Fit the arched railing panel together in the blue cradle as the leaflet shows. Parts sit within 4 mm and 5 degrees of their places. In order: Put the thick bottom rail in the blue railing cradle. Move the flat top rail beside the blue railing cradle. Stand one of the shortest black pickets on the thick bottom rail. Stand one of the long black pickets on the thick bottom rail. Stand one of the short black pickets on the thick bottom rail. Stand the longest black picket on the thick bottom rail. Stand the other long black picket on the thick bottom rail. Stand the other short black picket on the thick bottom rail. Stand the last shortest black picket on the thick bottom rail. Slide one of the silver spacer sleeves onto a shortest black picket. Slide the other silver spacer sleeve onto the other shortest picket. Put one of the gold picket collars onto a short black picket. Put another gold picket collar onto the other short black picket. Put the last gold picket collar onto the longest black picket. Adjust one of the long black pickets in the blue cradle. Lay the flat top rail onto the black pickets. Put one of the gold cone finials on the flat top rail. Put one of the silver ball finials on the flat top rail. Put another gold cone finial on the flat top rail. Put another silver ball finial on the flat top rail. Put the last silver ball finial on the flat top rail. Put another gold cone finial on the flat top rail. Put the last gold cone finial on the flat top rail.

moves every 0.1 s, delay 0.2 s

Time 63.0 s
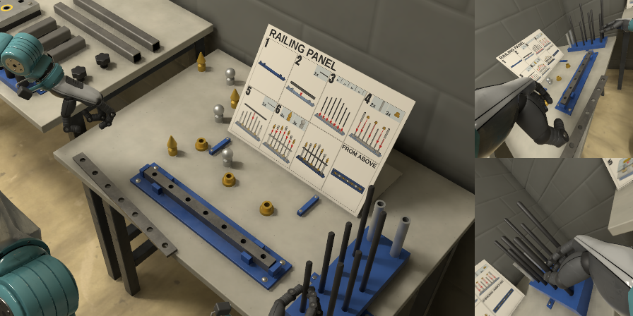C547 R530750401543509590590500456006t515536624i524557625m506557625e419765353 L417736496505597475402500480023t517480607i516426608m506457574e319689519

R496477504500498500500e508500493
R491485511500495500500e506498485
R482493522501491500500e504495474
R473497532501487499500e506492465
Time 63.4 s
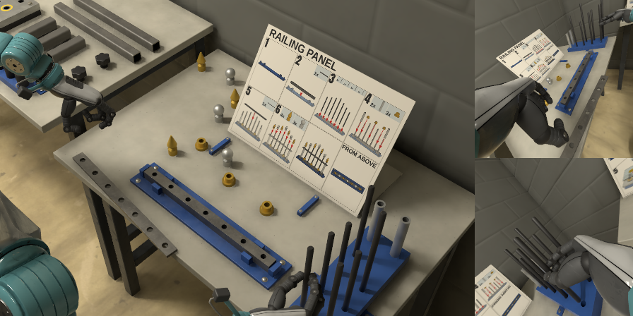C547 R529740402542509590591500458006t515536624i524557625m506557625e422765350 L417736496505597475402500480023t517480607i516426608m506457574e319689519

R467500538500484499500e510490463 L499500500
R465501540500483500500e513490470
R465501541500482500500
R465500541500482500500
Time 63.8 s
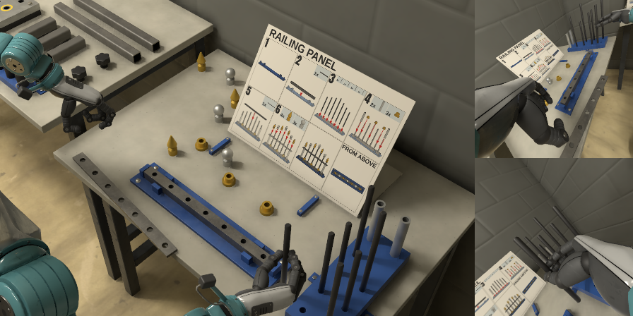C547 R517739416524509597597500476006t515536624i524557625m506557625e426761337 L416736496505597475402500480023t517480606i516426608m506457574e319689519

R465500542500482500500
R465499542500482500500
R466498543500482500500
R466498543500481500500
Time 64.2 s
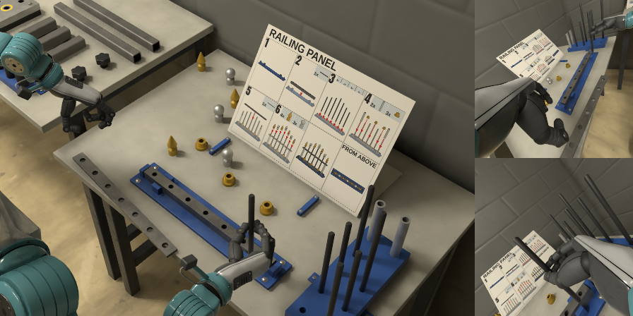C547 R501739434499509600600500501006t515536624i524557625m506557625e432760336 L416736496505597475402500480023t517480607i516426608m506457574e319689519

R466498543500481500500
R466498543500482500500
R466497543500483500500
R466497543500483500500
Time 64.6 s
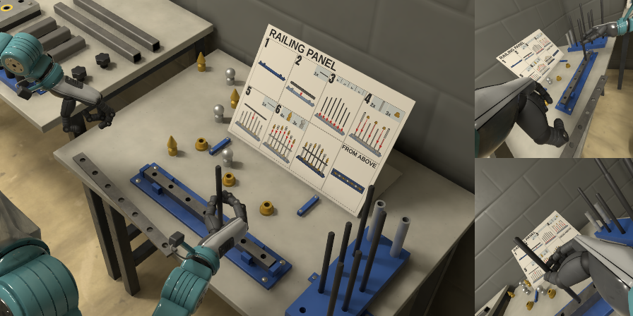C547 R486738452473508596596500527006t515536624i524557625m506557625e443761341 L416736496505597475402500480023t517480607i516426608m506457574e319689519

R466498543500483499500
R466498544500483499500
R465498544500483500500
R465498543500484500500
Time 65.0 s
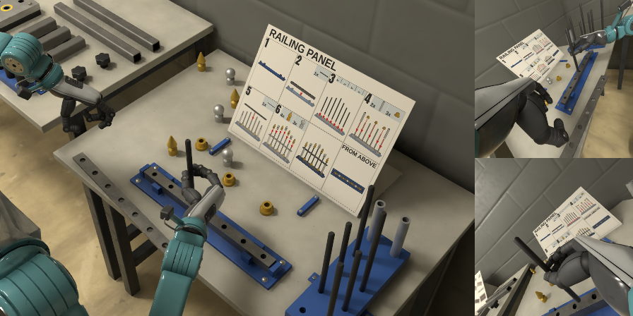C547 R471738470451509587587500549006t515536624i524557625m506557625e453760353 L416736496505597475402500480023t517480607i516426608m506457574e319689519

R466500541500486500500e520492537
R469503537500487500500e517491535
R478507527500491500500e511492526
R487508517500495499500
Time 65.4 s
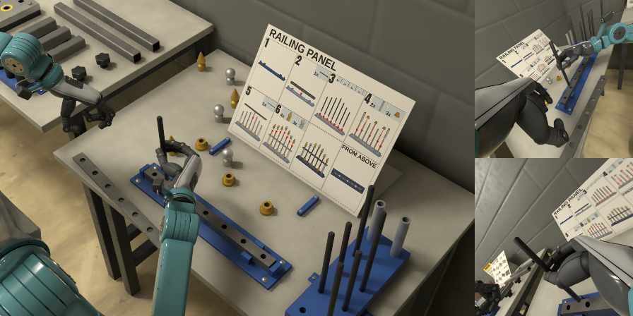C547 R457738485435509575576500565006t515536624i524557625m506557625e460758364 L416736496505597475402500480023t517480607i516426608m506457574e319689519

R494505508
R499502503500499500500
hold
R501499500
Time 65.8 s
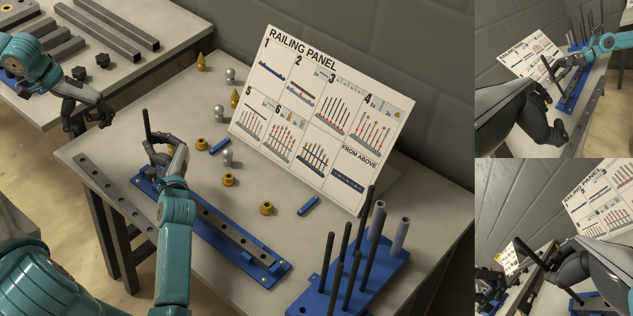C547 R450741493428509569569500572006t515536624i524557625m506557625e463756372 L416736496505597475402500480023t517480607i516426608m506457574e319689519

hold
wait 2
R499499500
hold
hold
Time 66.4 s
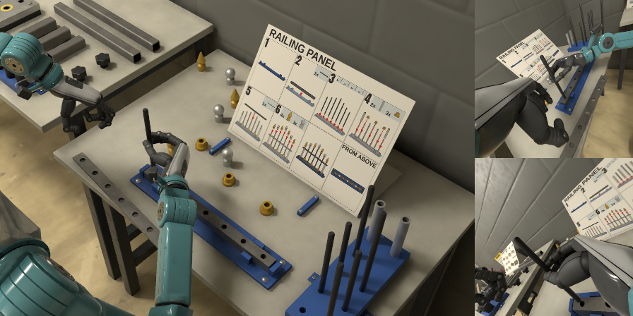C547 R450741493428509569569500572006t515536624i524557625m506557625e464755372 L416736496505597475402500480023t517480607i516426608m506457574e319689519

hold
R500501500
R500504500499500500500
R500508500
R500510500
R500508500
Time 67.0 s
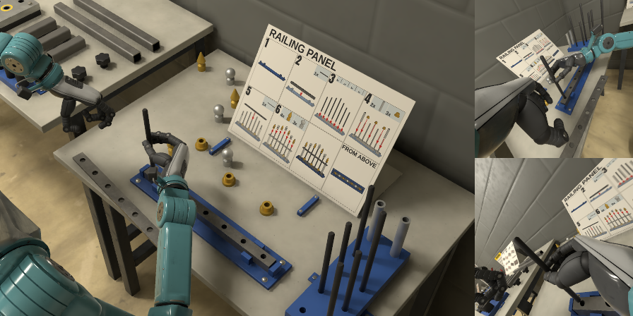C547 R450742493428509569569501572006t515536624i524557625m506557625e463756372 L416736496505597475402500480023t517480607i516426608m506457574e319689519

hold
hold
hold
R500505500
